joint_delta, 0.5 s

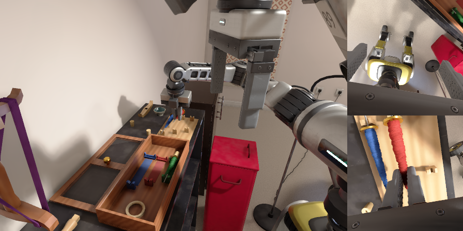R joints 129 86 -120 104 85 -106 131, 343 -492 68, -9 -20 -98, -91 43 0, 9. L joints 153 2 -113 68 -26 102 -121, 341 -22 346, 0 0 -100, 0 -100 0, 110. Torso joints 481. Base. Camera 464 246 469, -12 -88 -47, -99 14 0

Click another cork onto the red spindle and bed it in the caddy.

R536538567417640519426491
